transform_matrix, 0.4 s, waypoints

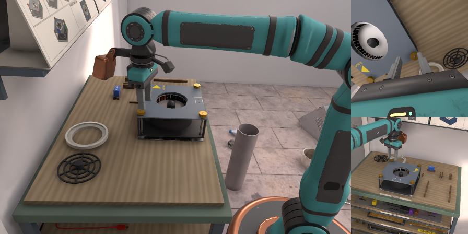R 650 -88 151, -5 -1 -100, 21 98 -2, 42. Camera 528 585 560, 3 -83 -56, -99 -8 7
matrix: -0.977 0.210 -0.047 0.650 0.211 0.977 -0.010 -0.088 0.044 -0.020 -0.999 0.151; gripper: 0.042

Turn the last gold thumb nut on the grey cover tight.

matrix: -0.978 0.210 -0.002 0.659 0.210 0.978 0.000 -0.076 0.002 0.000 -1.000 0.147
